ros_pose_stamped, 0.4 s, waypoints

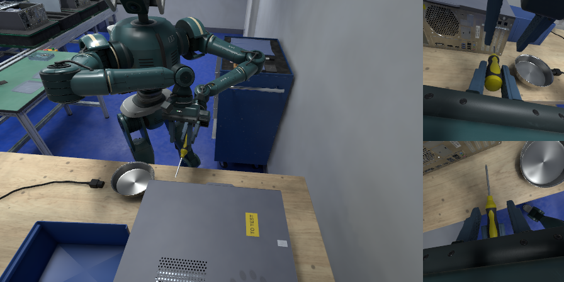R 458 -139 1077, 20 -23 -95, -77 -64 -1, 46. L 440 -97 1044, 56 -76 -34, -80 -60 0, 24. Camera 927 -429 1576, -54 50 -68, 65 76 4
right_pose: {position: {x: 0.4584, y: -0.1392, z: 1.0772}, orientation: {x: 0.894, y: -0.421, z: 0.142, w: 0.063}}
right_gripper: {position: 0.0459}
left_pose: {position: {x: 0.4401, y: -0.0971, z: 1.0442}, orientation: {x: 0.731, y: -0.368, z: 0.513, w: 0.258}}
left_gripper: {position: 0.0244}

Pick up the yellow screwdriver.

right_pose: {position: {x: 0.4567, y: -0.1937, z: 1.0829}, orientation: {x: 0.968, y: -0.191, z: 0.162, w: 0.024}}
left_pose: {position: {x: 0.4959, y: -0.0547, z: 1.0474}, orientation: {x: 0.704, y: -0.336, z: 0.568, w: 0.263}}
left_gripper: {position: 0.0002}
